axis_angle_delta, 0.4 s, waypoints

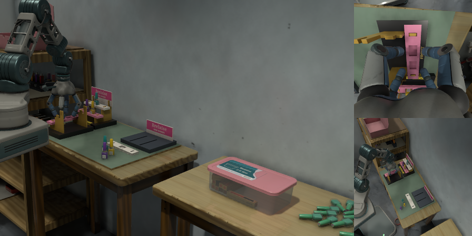R 538 197 96, 0 1 -100, 84 54 1, 66, tips 0 -43 157, 42 0 157, 0 42 157, -42 0 157. Camera -843 -1136 635, 85 45 -28, 48 -88 4

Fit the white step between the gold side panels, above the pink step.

position: -0.2 -1.1 5.4; rotation: 0.05 0.04 -1.00 2.6; gripper: 7.2; thumb: 0.0 -0.2 0.0; index: 0.2 0.0 0.0; middle: 0.0 0.4 0.0; ring: -0.2 0.0 0.0
